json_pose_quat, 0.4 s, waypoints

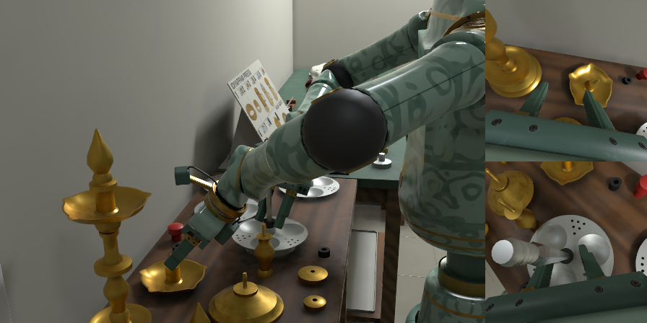R 416 26 68, 27 46 -85, 86 -52 0, 44. L 521 284 116, 64 -4 -77, -7 -100 0, 60. Base. Camera 186 1117 593, 24 -91 -33, -97 -24 -4
{"right": {"position": [0.416, 0.026, 0.068], "rotation": [0.137, -0.837, -0.472, -0.240], "gripper": 0.044}, "left": {"position": [0.521, 0.284, 0.116], "rotation": [0.011, 0.940, -0.034, 0.340], "gripper": 0.060}, "base": [0.000, 0.000, 0.000]}

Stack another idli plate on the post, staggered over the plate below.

{"right": {"position": [0.403, -0.019, 0.098], "rotation": [0.134, -0.847, -0.454, -0.243]}}
